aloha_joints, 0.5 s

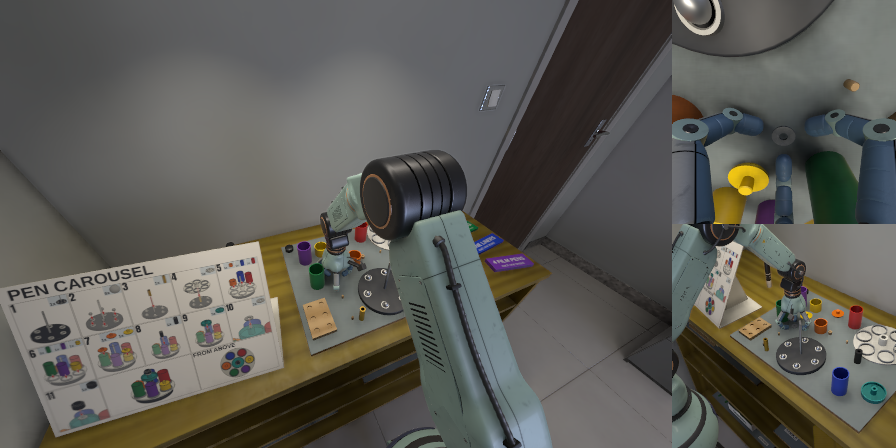R joints 1 33 100 0 41 -99, 504 -9 12, 1 0 -100, -15 99 0, 46, tips 0 -31 133, 27 16 132, -26 15 132. Torso joints 293. Base. Camera 51 178 649, 72 -30 -62, -38 -93 0
[0.015, 0.569, 1.738, -0.003, 0.712, -1.730, 0.32, 0.000, -0.031, 0.133, 0.027, 0.016, 0.132, -0.026, 0.015, 0.132, 0.293, 0.000, 0.000, 0.000]

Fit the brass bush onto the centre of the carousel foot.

[0.016, 0.497, 1.722, -0.001, 0.799, -1.732, 0.28, 0.000, -0.028, 0.132, 0.024, 0.014, 0.132, -0.024, 0.014, 0.132, 0.293, 0.000, 0.000, 0.000]
